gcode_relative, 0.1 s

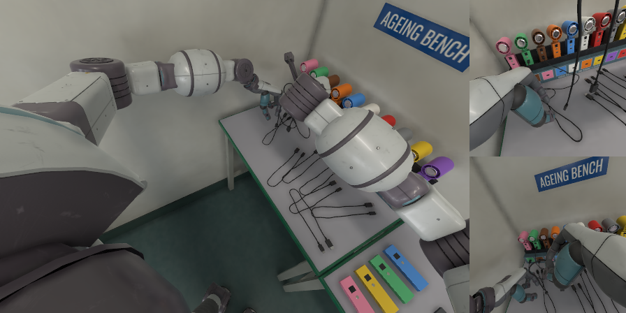R 703 169 296, 45 54 -71, 77 -64 0, 0, tips 24 49 133, 28 65 136, 9 56 78. L 759 261 104, -14 -32 -94, -89 46 -2, 11, tips 21 -36 154, 23 -80 155, 9 -54 93. Base. Camera 108 39 743, 48 31 -82, 54 -84 0

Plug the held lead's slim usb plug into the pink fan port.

T1 G91 G1 X0.0 Y0.0 Z0.0 A0.0 B0.0 C0.0 S0.2
